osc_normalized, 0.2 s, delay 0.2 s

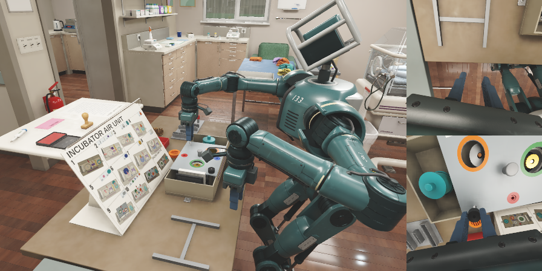R 517 -45 118, 0 0 -100, 15 99 0, 23. L 328 390 154, -1 -1 -100, -34 -94 1, 33. Base. Camera 377 952 630, 7 -89 -45, -100 -9 2

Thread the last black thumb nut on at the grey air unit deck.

[0.002, -0.002, -0.062, 0.000, 0.000, 0.000, 0.99, 0.000, 0.000, 0.000, 0.000, 0.000, 0.000, 0.39, 0.000, 0.000, 0.000]
